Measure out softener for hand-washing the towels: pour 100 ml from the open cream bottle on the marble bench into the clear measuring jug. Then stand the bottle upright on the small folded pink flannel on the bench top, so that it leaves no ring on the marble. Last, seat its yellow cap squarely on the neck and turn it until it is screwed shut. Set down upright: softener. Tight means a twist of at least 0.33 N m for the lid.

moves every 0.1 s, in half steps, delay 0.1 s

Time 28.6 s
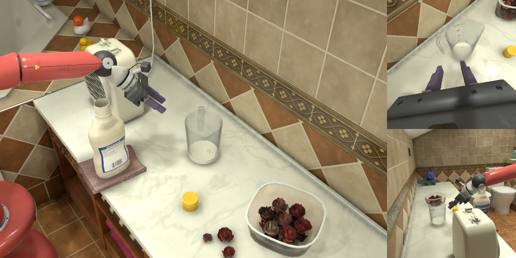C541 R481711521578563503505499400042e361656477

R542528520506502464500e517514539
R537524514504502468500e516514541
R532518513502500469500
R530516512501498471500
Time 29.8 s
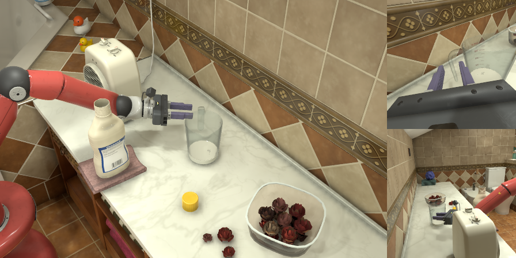C541 R500722531599511507507500400036e377668491

hold
hold
R509498499500500500497
R521500501
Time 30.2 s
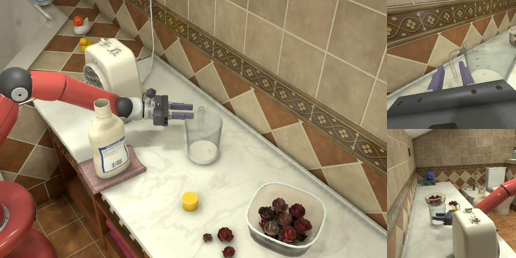C541 R500722531599510507507500400033e378668492

R531504502500500500497
R535504503502500501495
R533502502
R527500501
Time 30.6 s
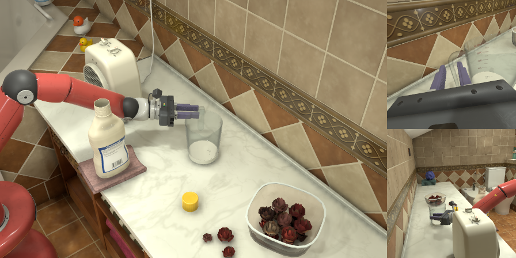C541 R506723532599511506506500400028e382672493

R519500500
R511498499
R504498499
hold
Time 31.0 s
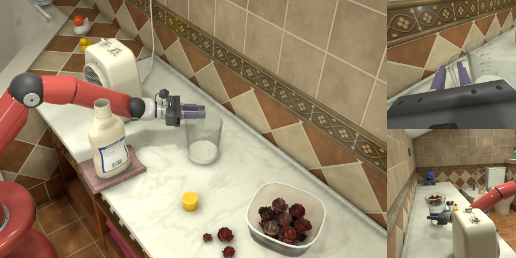C541 R510723532599511506506500400028e384673493

hold
R498498499500500500472
hold
hold
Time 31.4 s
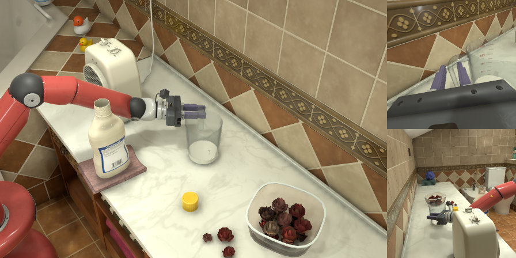C541 R510723532599511506506500400012e384673493

hold
hold
R501496498
R501494498
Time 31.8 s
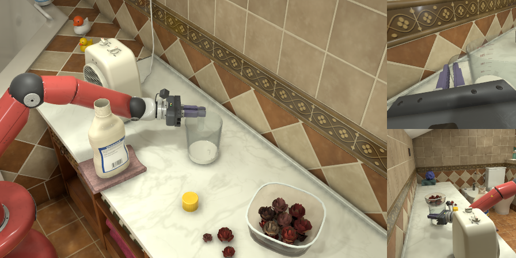C541 R510723532599511506507500400010e384673493

R501488498
R498480499
R498474499
R498472499
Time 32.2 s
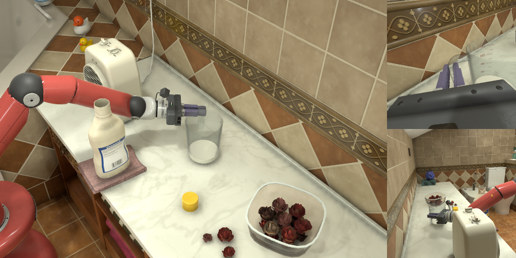C541 R510721532599511507507501400010e383672493

R499476497
R499480497
R499488497496500499500
hold
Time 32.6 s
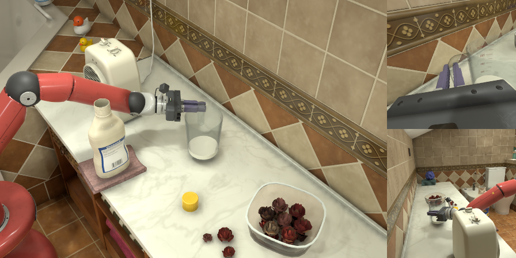C541 R510717532599511507507501400010e382671492

hold
R496484499e494498506
R490468499e484490503
R484444497501500498500e475480498
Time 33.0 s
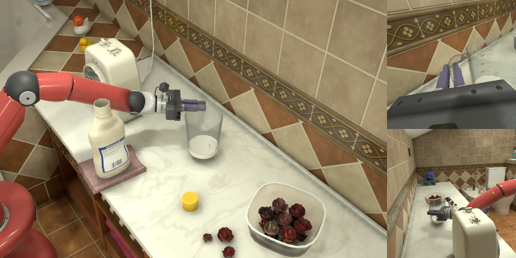C541 R509714532599511506506500400010e380670493

R480430491503502499500e468476494
R478414484505506497500e463472490
R478402478507508498500e459472489
R476396475511508497500
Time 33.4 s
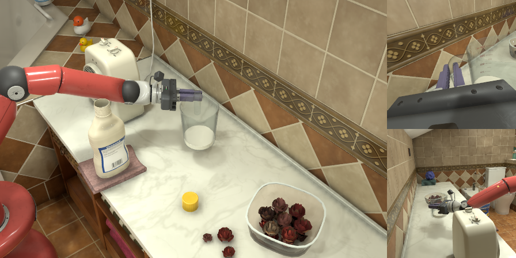C541 R506701530599510504504503400010e372664490

R477396474511510497500
R475396473514512496500
R475396475514512496500
R468398477516512497500
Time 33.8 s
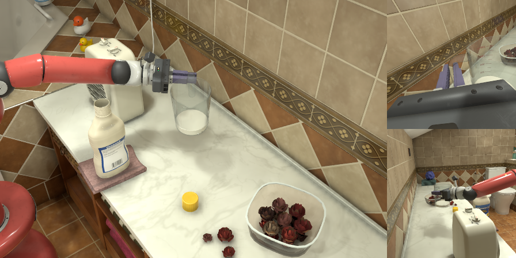C541 R500677524600508497496515401010e364659487

R461402479518514495500
R449412488523518495500
R442426496525520495500
R434444508525520495500
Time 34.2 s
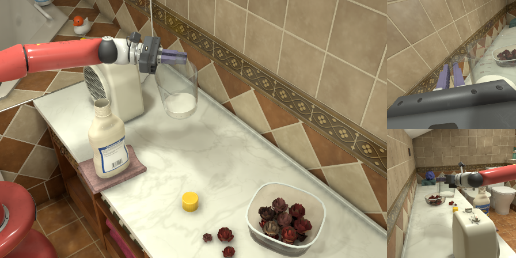C541 R492661522599507488486528405010e357656485

R431462511525520494500
R429476517527520494500
R429484519527520494500
R429484512527518494500
